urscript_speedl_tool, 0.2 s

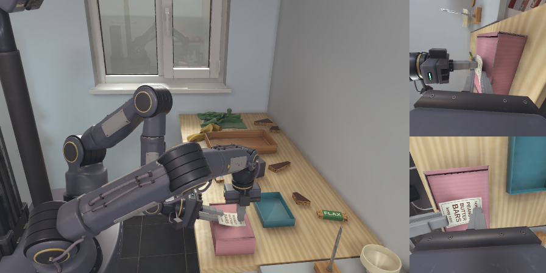R 138 661 789, 3 100 0, 99 -3 10, 0. L 63 652 783, 95 29 10, -29 96 -3, 14. Base. Camera 736, 1 42 91, 100 -3 0

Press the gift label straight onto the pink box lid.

speedl(in_tool([0.000, 0.001, -0.002, 0.00, 0.00, 0.00]), a=5) # right
rq_move(255) # right
speedl(in_tool([-0.001, 0.001, -0.058, 0.00, 0.00, 0.00]), a=5) # left
rq_move(222) # left
set_base([0.000, 0.000, 0.00])
